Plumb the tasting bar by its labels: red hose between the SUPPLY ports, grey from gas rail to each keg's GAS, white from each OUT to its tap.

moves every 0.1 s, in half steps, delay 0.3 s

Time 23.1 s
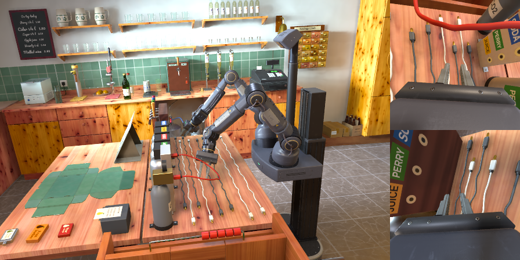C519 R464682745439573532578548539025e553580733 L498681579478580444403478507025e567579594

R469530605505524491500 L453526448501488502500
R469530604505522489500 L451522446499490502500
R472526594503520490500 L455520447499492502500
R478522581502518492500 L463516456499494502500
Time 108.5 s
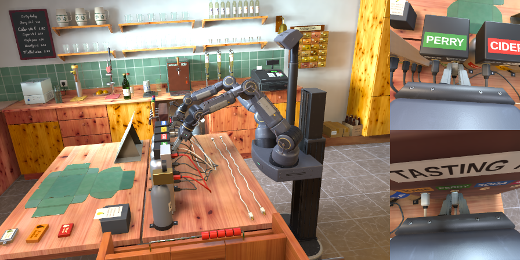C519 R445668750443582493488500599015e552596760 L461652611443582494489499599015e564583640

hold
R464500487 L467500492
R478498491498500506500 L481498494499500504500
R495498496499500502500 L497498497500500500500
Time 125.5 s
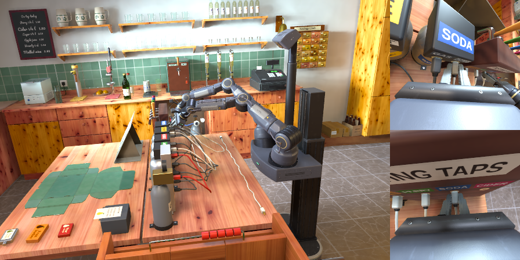C519 R443667768443582493488500599015e553599765 L450652707438567540491442581015e565607670

R502496499 L503498497
hold
hold
hold
R502498499500500500510 L502498499500500500510
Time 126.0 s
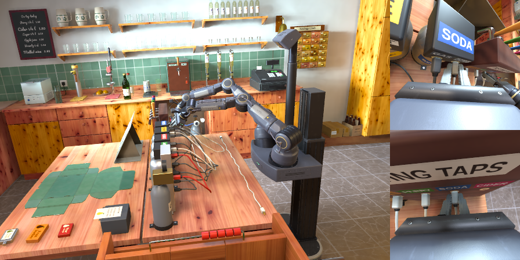C519 R443667768443582493488500599015e553600765 L450652707438567540491442581015e564607670

hold
hold
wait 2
R507494498 L509494497
R513490500 L518488495
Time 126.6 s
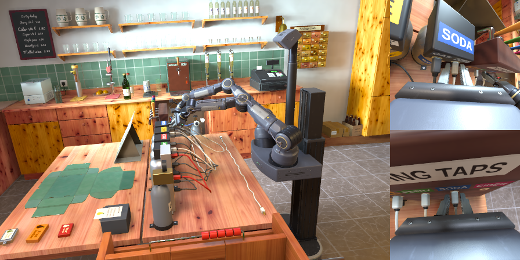C519 R443667768443582493488500599025e552600765 L450652707438567540491443581025e564607670

R516482501 L531478493
R518474501 L541470489498498499500
R527470502501502498500 L557466490498494499500
R534472504501506498500 L575468493496490499500
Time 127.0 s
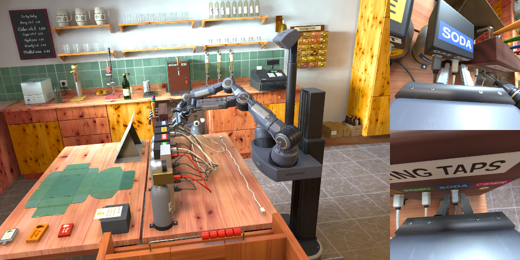C519 R444666768444582493488500599025e553599765 L452651706438567540491443581025e566606671

R543476509500510500500 L586476490494486498500e590474535
R552484513499516502500 L587482480494482498500e594484536
R560492516499520502500 L580488457492480498500
R565496513502522501500 L567492430492478498500
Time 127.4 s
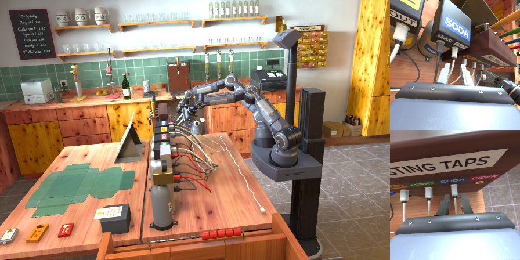C519 R450661769444583495491500600025e558594764 L465644705436568536486444582025e578597674

R563500512502524501500 L556498408490476497500
R559502511500524500500 L552500396491476495500e551490505
R555506510500522500500 L548500393491476495500e543494504
R552510509500522500500 L550498390491476495500e539494503
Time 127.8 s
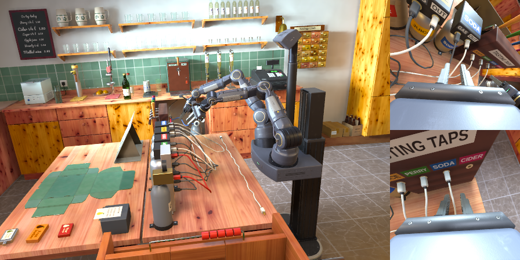C519 R462660773443582504506500600025e568585762 L480643694433570522474449582025e596593679

R550510507500522500500 L550498390491476495500e535494502
R548512506500524500500 L551500390491476495500e531496501
R546512505500524500500 L548500393491476495500e527500502
R549512504500524500500 L549502391491476495500e517516513
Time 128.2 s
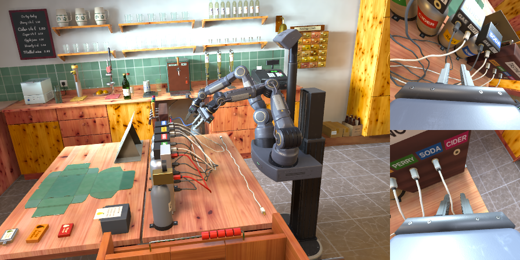C519 R473662775444582513523500597025e575578758 L491643672432573506458455579025e606590679

R549510504500522500500 L547502391493476496500e509522519
R548510506500522500500 L547504391493476494500e500514513
R548512506500524500500 L547504391494476492500e495502503
R549512504500524500500 L547506391494476492500e488498497
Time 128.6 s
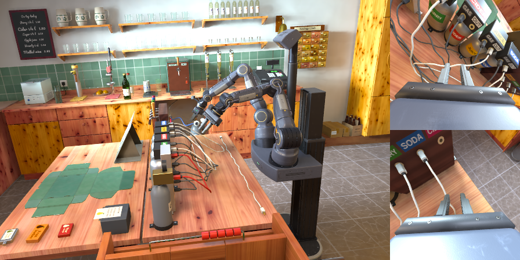C519 R483665777447582522539500592025e578573752 L501643649435576491444461573025e612590679

R549512504501524498500 L545506390493476494500e487486488
R548510506501524498500 L545506392493476494500e484484485
R548512506500524500500 L548506389494476492500e475488486
R551512505500524500500 L550506390494476492500e468492488
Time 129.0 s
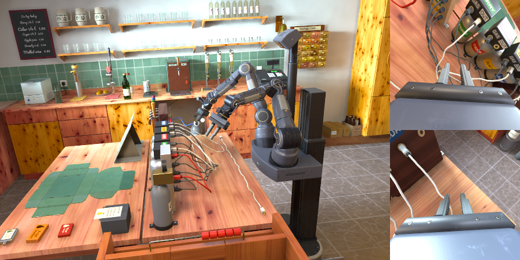C519 R493667778451582531554500584025e581570748 L510644627442578477430467563025e612591680

R549512504500524500500 L549506391494476492500e462492487
R549512504500524500500 L546506393494476492500e456492485
R551512505500524500500 L548510393494476492500e451492481
R551512505500524500500 L554518397494476492500e452490478
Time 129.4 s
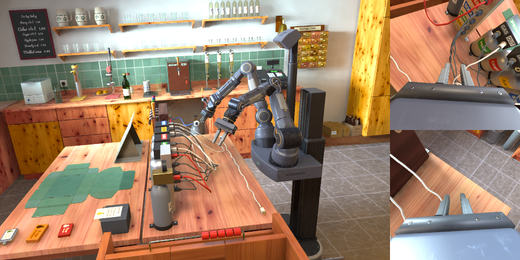C519 R503670780458582539568500574025e584568746 L520646604451580465419473552025e607587676

R551512505500522500500 L561528406496476493500e453492476
R549516504500522500500 L565538413496476493500e452492473
R545520503500524500500 L568548420496478493500e448492470
R541526502500524500500 L571554423497478491500e447492461
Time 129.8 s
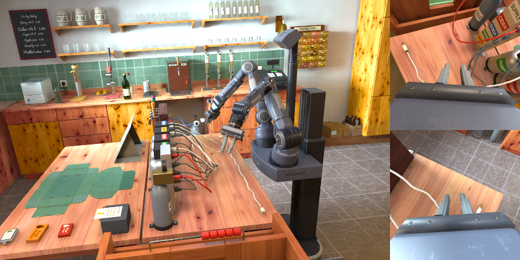C519 R513673781465582545579500561025e586568745 L530649582463581454410480538025e598585672

R539530501500524500500 L572556425498476491500
R539534501500524500500 L572556427498476491500
R535534502500524500500 L568560433498476491500
R535536502500522500500 L562568437498478491500
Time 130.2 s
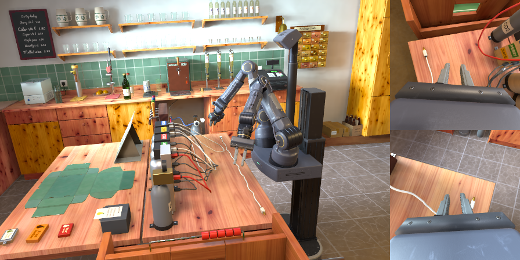C519 R522678782473582550588500547025e585567744 L544659565476581447404486523025e587583665

R535536500500522500500 L556578446498478491500
R537536501500524500500 L552586453498476491500
R533532501500522500500 L542584463500478492500
R531528501500520500500 L536580469500480494500
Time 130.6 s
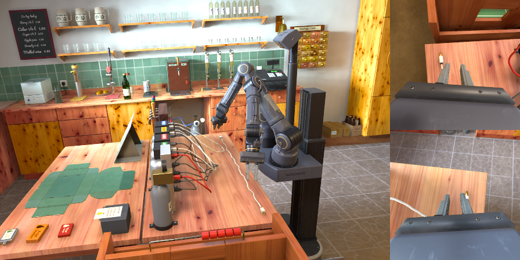C519 R529686782482582554595500531025e579570745 L557673552491582444400493506025e575579650

R525520499500514500500 L525560478499486496500
R516514501500510500500 L519542485501490496500
R508508500 L511520493
R504502499500502500500
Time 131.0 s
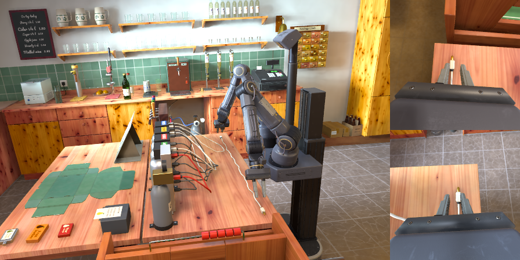C519 R536693783491582556599500516025e572572745 L566691544504582443400498490025e562581629

hold
hold
hold
hold
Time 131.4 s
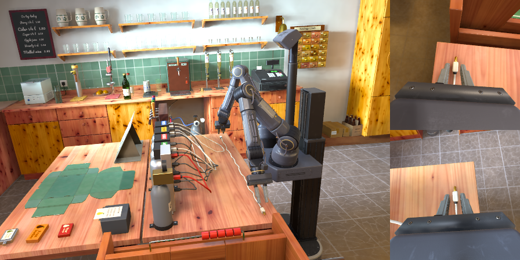C519 R537694783493582557599500513025e570573745 L567695543507582443401500488025e558583620

R502500501
R501500502 L500502500
hold
L502500501
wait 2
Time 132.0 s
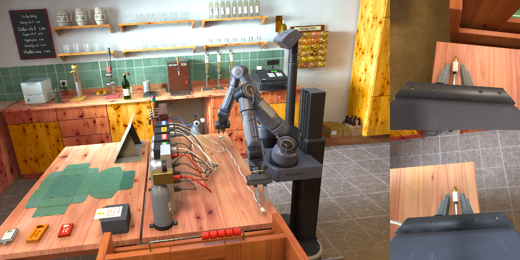C519 R537695783492582557599500513025e570574746 L567695543507582443401500488025e558583621

R501508502 L501508496
R501516504 L500516492
R502526509 L501526490
R502530509500502500500 L501530490
R501528504 L502528492500500500500
R499524502 L501524496e499506456
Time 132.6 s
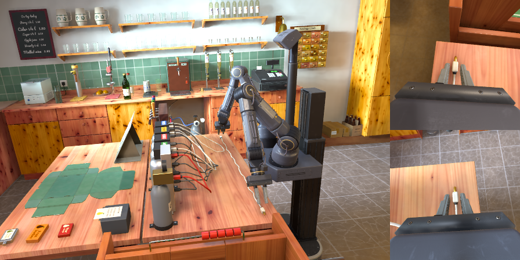C519 R537696783493582557599500513025e568575746 L567697542507582443401500488025e558583617

R502518501 L502518501
R502512499 L502512501
R502506499 L502506501
hold
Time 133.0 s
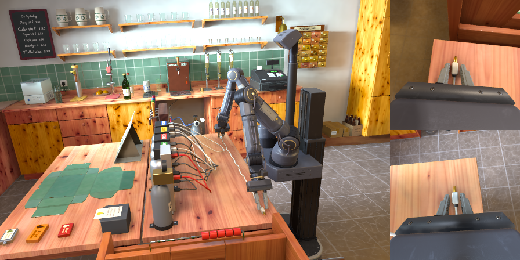C519 R537703785493582557599500512025e562579747 L567703541507582443401500488025e558584606

hold
R502498501500500500475 L502500501500500500475
hold
hold
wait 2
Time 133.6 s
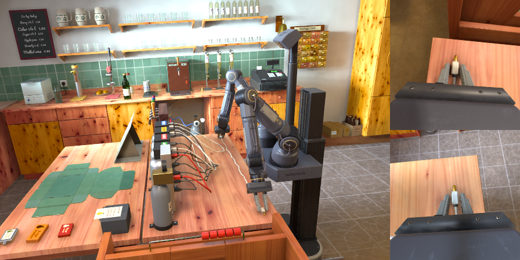C519 R537704785493582557599500512025e560580748 L567704541507582443401500488025e558584604

hold
R502498499
R503492497 L501492502
R501484496 L501480504
R497470495500496500500 L497460512500504500500
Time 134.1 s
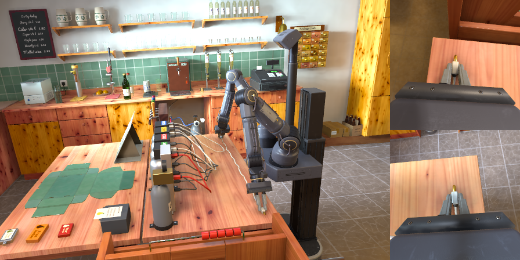C519 R537704785493582557599500512015e560580748 L567704541507582443401500488015e558584604

R492456493500494500500 L490442518500506500500
R480440496500488500500 L482422526500510500500
R468430503501482498500 L472406531500516500500
R458426508501478496500 L464400535500520500500
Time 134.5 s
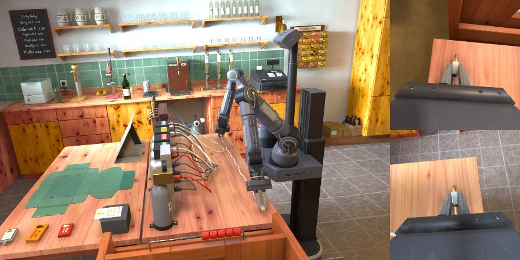C519 R537701784493582557599500513015e563578747 L566700542506582443401500489015e559582611

R453424509501474496500 L461402539500520500500
R450424508501472498500 L455408545498522499500
R450430508501472498500 L449420552498526499500
R446440505503470497500 L441430560500530500500
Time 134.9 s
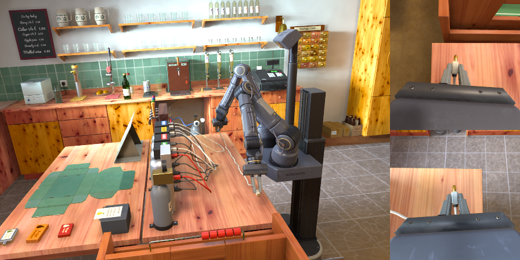C519 R530688785487582556597498525015e575571745 L561682549500582443400500500015e563585643

R445452502503470497500 L434438566500532500500
R442466497502468499500 L431442569500534500500e560508551
R438476496502468499500 L430442573500534500500
R441482495502468499500 L432448574502534501500
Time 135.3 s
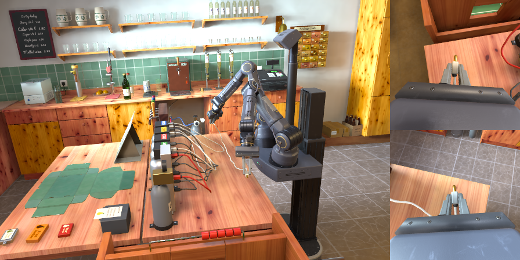C519 R519673786478582553590496544015e585568745 L549664560489582444402500519015e576588663

R440482492504468499500 L429452579502536501500
R442482491504468499500 L430464579500534500500
R440482491502468499500 L431476584500534500500
R440482492503468497500 L429486592500534500500e524502511
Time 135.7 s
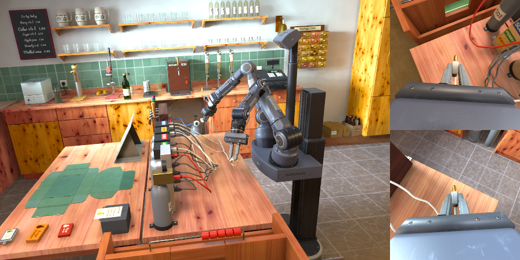C519 R506668786467582547577494563015e583568745 L534652576476582448409500542015e588589672

R440482492505468497500 L428490593502534501500e516502509
R440482492504468499500 L428492593502536501500e511500505
R440482492502468499500 L428492593501536502500
R444482492502468499500 L431492590501534502500
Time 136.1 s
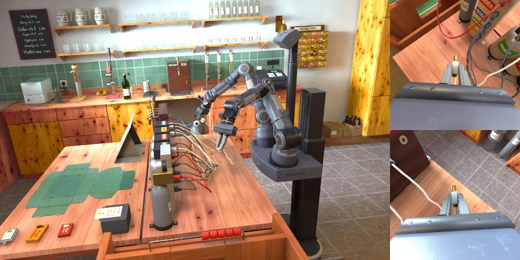C519 R493664785458581541560491579015e579570747 L519646594464582455423501563015e596589675

R442482491502468499500 L429492592502534501500
R442484491502468499500 L429492592500534500500e483500493
R442486493504468499500 L429494592500536500500e479502494
R444496500504470499500 L431496584502534501500e472502490
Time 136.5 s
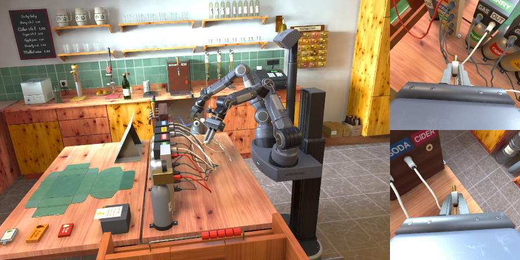C519 R480661783451581532540489591015e575573750 L504645615454582466441500581015e597589676

R443506504504470499500 L432500574502532501500
R440518511504468499500 L427512557502530501500
R441524516504468501500 L425524540501526502500
R447526518502472501500 L429532521501522502500
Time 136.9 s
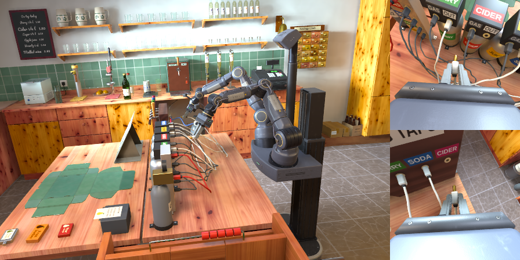C519 R467659783446581522519486597015e569579756 L488644634447582479463501593015e593589674

R456522514502478501500 L442530506500518500500
R470516510504484501500 L459522498500512500500
R482508505502490501500 L476514497499508502500
R493502502 L490506497
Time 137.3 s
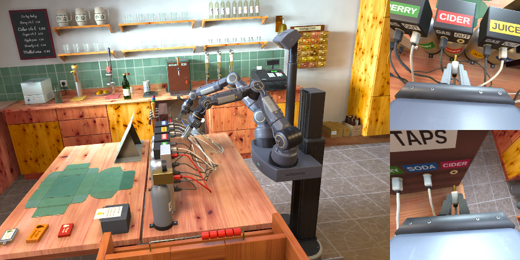C519 R454664786443581511497484599015e561591764 L473649644444582489482500598015e581590669

hold
L502498499
hold
hold
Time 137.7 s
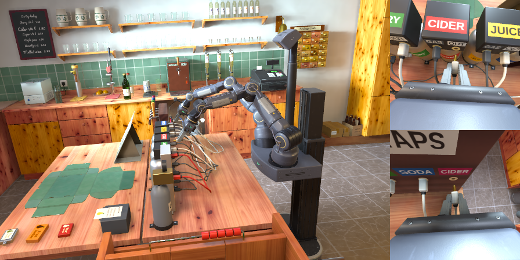C519 R449667788442581507488483598015e557598767 L466652644443582493488500599015e575591666

hold
R503496497 L503498497
hold
R503496497 L503496497
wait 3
